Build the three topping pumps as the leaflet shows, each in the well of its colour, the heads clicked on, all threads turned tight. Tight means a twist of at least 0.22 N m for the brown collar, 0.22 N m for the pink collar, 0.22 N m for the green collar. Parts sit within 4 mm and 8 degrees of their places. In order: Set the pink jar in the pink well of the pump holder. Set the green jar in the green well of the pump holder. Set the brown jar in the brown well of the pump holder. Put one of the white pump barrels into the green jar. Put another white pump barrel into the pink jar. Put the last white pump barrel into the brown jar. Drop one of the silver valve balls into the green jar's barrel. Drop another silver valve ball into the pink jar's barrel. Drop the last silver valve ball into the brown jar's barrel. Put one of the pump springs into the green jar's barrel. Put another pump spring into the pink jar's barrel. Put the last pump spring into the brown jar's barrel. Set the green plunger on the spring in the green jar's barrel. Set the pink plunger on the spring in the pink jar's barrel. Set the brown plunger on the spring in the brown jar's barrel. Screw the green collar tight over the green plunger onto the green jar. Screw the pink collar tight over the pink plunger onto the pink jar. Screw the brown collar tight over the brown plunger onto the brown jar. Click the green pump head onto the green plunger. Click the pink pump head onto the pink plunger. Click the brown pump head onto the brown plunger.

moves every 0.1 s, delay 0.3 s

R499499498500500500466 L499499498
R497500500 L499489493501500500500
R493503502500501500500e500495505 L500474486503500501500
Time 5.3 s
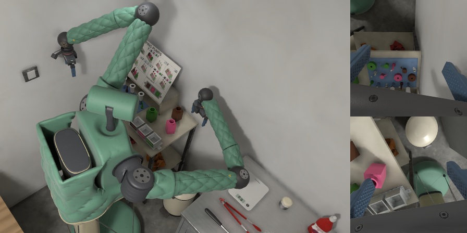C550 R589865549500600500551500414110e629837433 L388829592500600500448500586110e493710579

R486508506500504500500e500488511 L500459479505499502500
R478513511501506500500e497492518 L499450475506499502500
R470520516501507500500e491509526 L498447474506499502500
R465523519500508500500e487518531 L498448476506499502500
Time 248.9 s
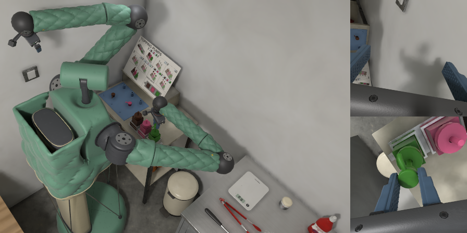C550 R525885543500600499454500589028e610833453 L361745548482583553432450554110e479712574

R499499500501499500500
R500501500500493500500
R500504500500489500500
R499507501500491500500
R499509501500494500500
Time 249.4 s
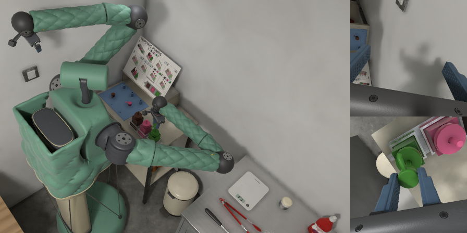C550 R525885543500600500452500588028e610833452 L361746547482583553432450554110e479712574

R498511500
R498513500
R498515500
R499515500
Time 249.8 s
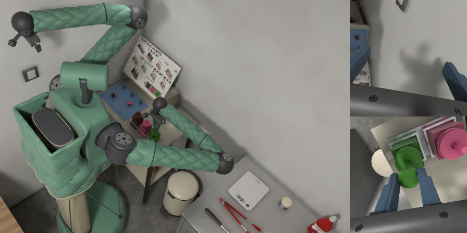C550 R525888543499600500442500582028e610835452 L361745548482583553432450554110e479712574

R499513500
R499512499500500500500
hold
hold
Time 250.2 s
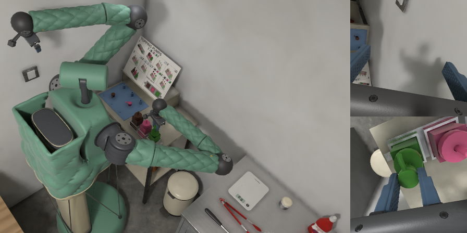C550 R525890543500600500442500581028e610836452 L361746547482583553432450554110e480713574

R499509500
R499506500
R498504500
R498502499500500499513
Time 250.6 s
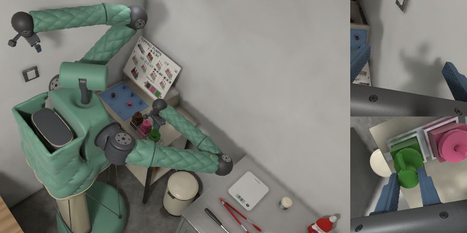C550 R525890543500600500442500581028e610836451 L361746547482583553432450554110e480713574

R498501499
hold
hold
R498497500
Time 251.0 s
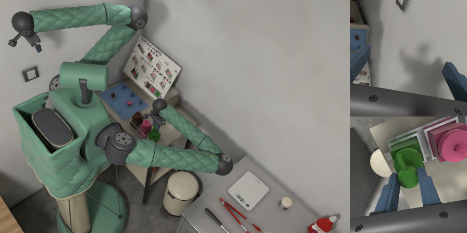C550 R525890543500600500442500581029e610836452 L361746548482583553432450554110e480713574

R498492500e502493499
R498486500
R498474502500499500500
R496466505500497500500
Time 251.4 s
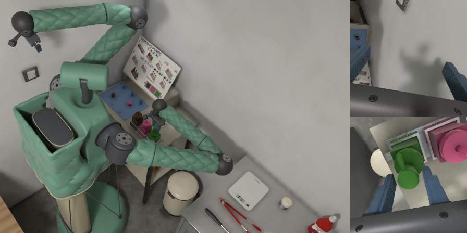C550 R525890543500600500442500581041e610836452 L361745547482583553432450554110e479712574

R491464512500491500500
R486472521500484500503
R480487532500475500500e497494544
R476504539500469500500e493502551
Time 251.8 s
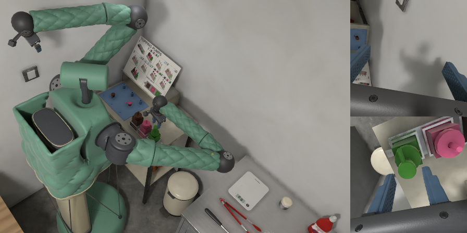C550 R524880545500600500439500579041e611829456 L361745547482583553432450554110e479712574

R473515543500466500500e490508554
R473520544500466500500e487509554
R473521543500466500500e485511551
R473521543501466500500e482511550
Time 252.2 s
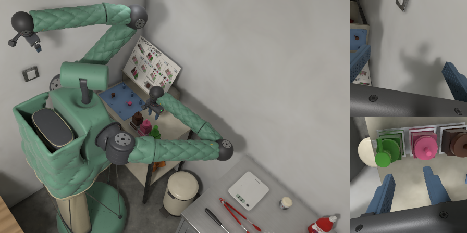C550 R516877558500600500414500551044e608829478 L361746548482583553432450554110e479712574

R473521543501466500500
R473521543501465500500
R473520543501465500500
R473521544501465500500
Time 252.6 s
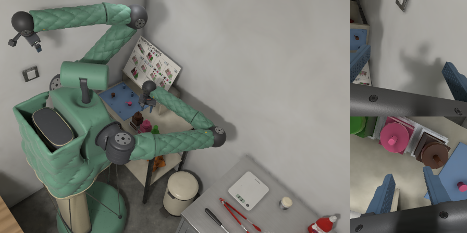C550 R506885574500600499401500511044e602831494 L361745548482583553432450554110e479712574

R473521543501466500500
R474521543501466500500
R473521543500466500500
R474521542500466500500
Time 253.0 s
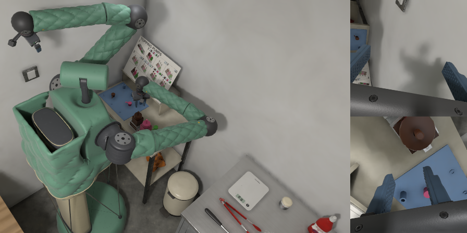C550 R494895594500600500410500456044e590835518 L361746548482583553432450554110e479712574

R476521539501468500500
R479522534501472500500
R485524524501480500500
R491525514501488500500
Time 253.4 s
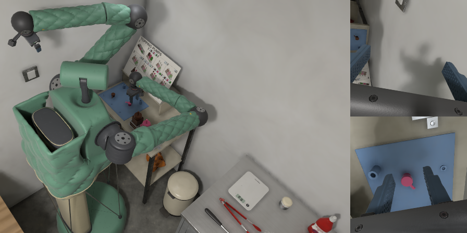C550 R483904612500600499442499419044e577837534 L361746548482583553432450554110e479712574

R497518505501495500500
R499512501
R500505499
R500501498
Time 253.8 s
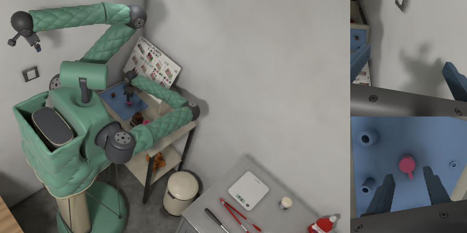C550 R477913621500600499463499407044e571839540 L360746548482583553432450554110e479712574

hold
hold
hold
hold
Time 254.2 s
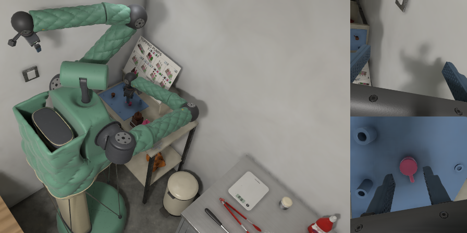C550 R477917621500600500464500407044e570841540 L361746548482583553432450554110e479712574

R501498498
R502498498
hold
hold
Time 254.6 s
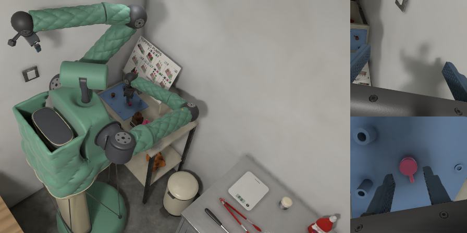C550 R477917621500600500464500407044e570841540 L361746548482583553432450554110e479712574

hold
R500503498
R500509498
R500515498500499500500
R500518499
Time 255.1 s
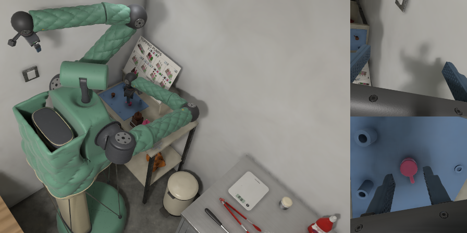C550 R477918621500600500464500407044e570841540 L361746548482583553432450554110e479712574

R500516499
R500510498500500500478
hold
R499500498
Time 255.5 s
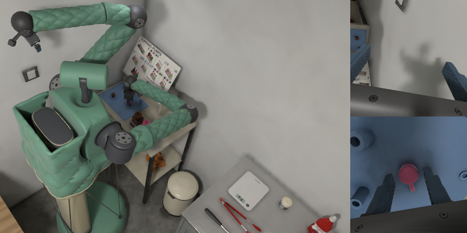C550 R477925621500600500465500406044e569845539 L361746548482583553432450554110e479712574

hold
R500499499
hold
R500498499
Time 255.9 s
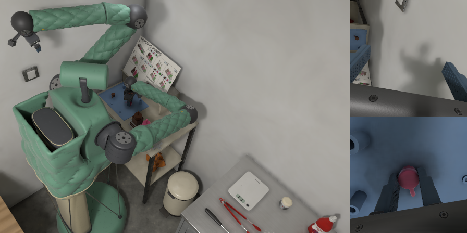C550 R477926621500600499465500406028e569846539 L361746548482583553432450554110e479712574

R500493499501500500490
R500485499
R500473499
R500463499
R500457498
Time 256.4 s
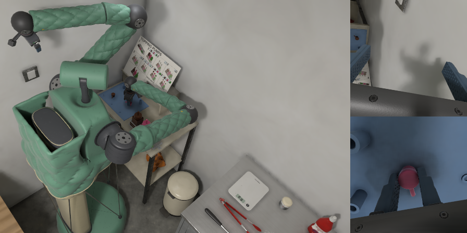C550 R477924621500600500465500406028e570845539 L361746548482583553432450554110e479712574

R500454498
R502454495499498500500
R504456490499496500500
R509460481500491500500
